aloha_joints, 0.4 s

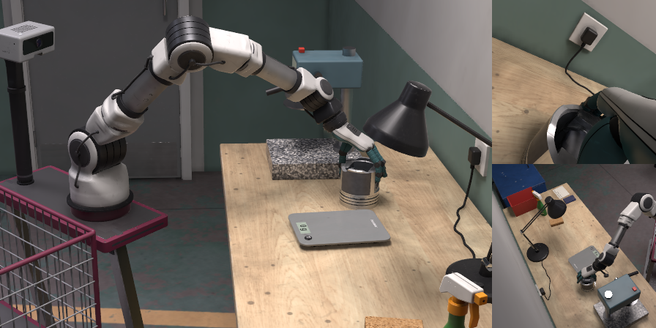R joints 85 40 54 100 98 -42 -100, 703 -626 81, 2 -2 -100, 37 -93 3, 88, tips 17 4 125, 22 113 121, 5 100 125, -12 102 122. Camera -971 -1700 894, 70 61 -37, 66 -75 1
[1.490, 0.702, 0.939, 1.737, 1.702, -0.735, -1.743, 0.91, 0.017, 0.004, 0.125, 0.022, 0.113, 0.121, 0.005, 0.100, 0.125, -0.012, 0.102, 0.122]

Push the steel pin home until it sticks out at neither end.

[1.485, 0.709, 0.942, 1.721, 1.735, -0.766, -1.762, 1.00, 0.017, -0.006, 0.125, 0.022, 0.120, 0.116, 0.005, 0.108, 0.125, -0.012, 0.110, 0.120]
